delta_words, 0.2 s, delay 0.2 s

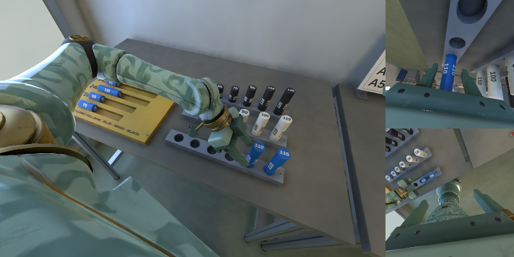R 271 110 110, 0 100 0, 79 0 -61, 110. L 148 395 225, 64 71 -28, 40 1 92, 56. Base. Head 38 52. Camera 465, 0 79 62, 100 0 0

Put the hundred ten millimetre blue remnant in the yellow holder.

R right 0 L right 7 down 9 near 3 tipaway 0 close 18 B500500500 E500500
